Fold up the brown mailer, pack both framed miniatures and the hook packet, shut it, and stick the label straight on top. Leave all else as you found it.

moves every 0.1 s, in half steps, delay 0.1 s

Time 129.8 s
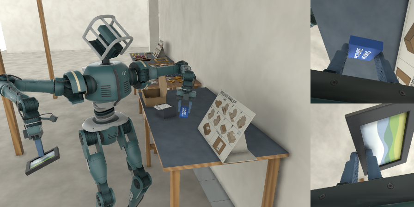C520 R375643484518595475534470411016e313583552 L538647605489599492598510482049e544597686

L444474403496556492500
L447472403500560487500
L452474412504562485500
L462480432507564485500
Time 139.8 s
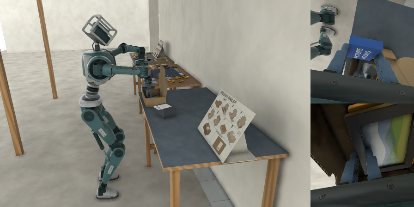C520 R484681772505597476598500519015e474608713 L467638820500600500598500518049e421587879

hold
R499502502500500500519
hold
hold
R501502498
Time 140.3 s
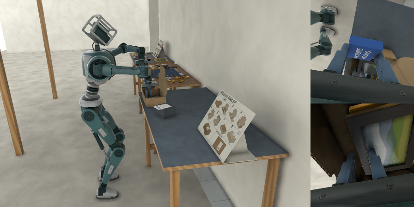C520 R483681772505597476598500519030e474608713 L467639820500600500598500518049e421587879

hold
hold
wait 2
R501478498
R501434498
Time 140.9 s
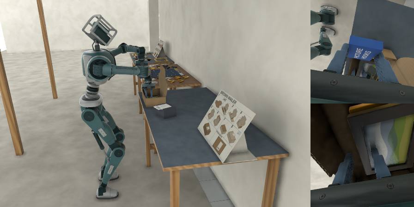C520 R484680772505597476598500519034e474607713 L467639820500600500598500518049e421587879

R503402492507502498500
R505398481519504495500
R510414457531506493500e507452394 L512506479496502499500
R517440432538508494500 L532518439488506496500
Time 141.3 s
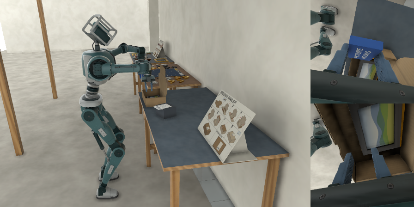C520 R485659767508599489599494516034e476597699 L467639818501600499598500518049e422587878

R527460417539506495500 L547530410480508490500
R538466413540504498500 L553538399471504482500
R546462419538502500500 L553540399466500479500
R552458424537500501500 L553538399464498482500e534536476
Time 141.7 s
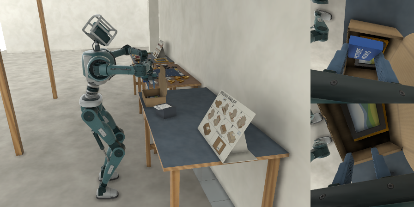C520 R491652752511598514599487510034e472597674 L476645801508598483599494515049e430591873

R559456427537498501500 L554530398465496490500e543534465
R563456430537498501500 L557524398468494498500e549532454
R566456432538496504500 L553532407469494504500e545540452
R569454437538494507500 L542554424471494508500
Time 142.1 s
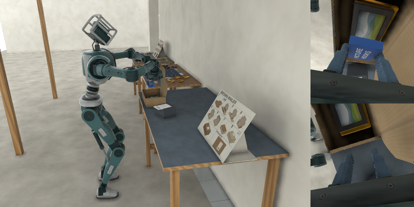C520 R503642736511591540599485508034e460599652 L488652779514591461598493520049e439598866

R573462453535494514500 L528554451477496507500
R574478474532490525500 L512530479488498503500
R562490492526488528500 L505506497
R534496499515492517500
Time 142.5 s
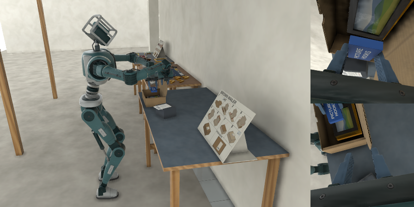C520 R519635727493577564599498512034e460604652 L493660771511586450597500522049e443607859

hold
hold
hold
L504530498500502500500
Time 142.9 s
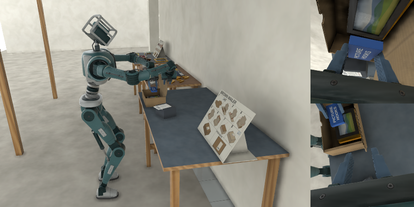C520 R520635727491575565599500514034e461604654 L493660771511586450597500522049e443607859

L507558495500504500500
L504572495
L501566498
L500556500
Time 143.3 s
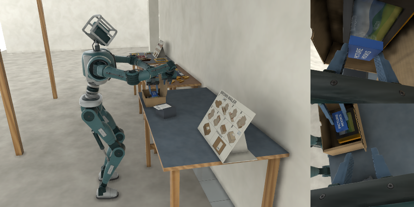C520 R521635727491575565599500513034e461604654 L494671770510586450598500521049e444612858

L500540500e499514494
L500522500
hold
L497510500
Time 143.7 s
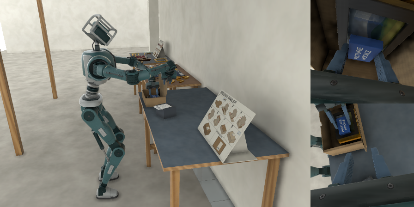C520 R520635727492576565599500513034e461604654 L494677770511585449598500521049e443616857

L497508500
L497508500503502502518
hold
hold
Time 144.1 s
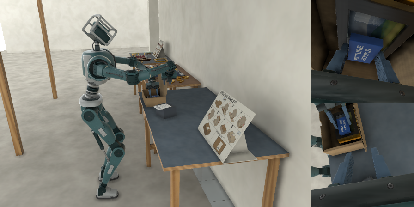C520 R520635727491575565599500513034e461604654 L494679770510586449598500520059e443617856

hold
hold
hold
L500492500
L502454501500498497500
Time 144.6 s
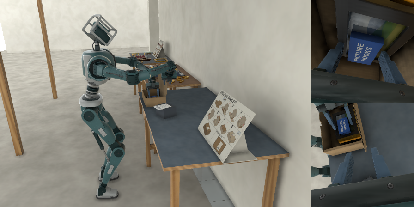C520 R520635727491575565599500513034e461604654 L494679770510586450598501520067e444617856

L501414506498496493500
L493402528497492488500
L485412552495488484500e454456563
L478436577496488482500e432466574
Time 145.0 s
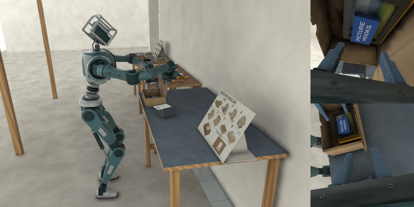C520 R521635727491575565599500513034e461604654 L492660776520584449596493526067e438608865

L474454592495490484500e418474576
Re500500500 L476468598495492486500
L481470602495494491500
L487470604495496493500
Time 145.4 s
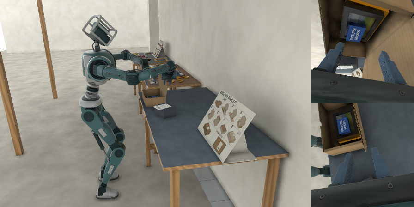C520 R521635727492575565599500513034e461604654 L488651796532579448593483532067e420603880

R500504500 L493474603496498499500
L507470602495502506500
L519468599495506513500
L531466593494508518500
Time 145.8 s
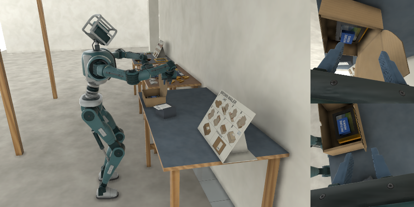C520 R520635727492575565599500513034e461604654 L488645818529578444594488532067e407602886

L546462581492512519500
L562458541490514515500
L570460504491514508500
L549474490495510503500
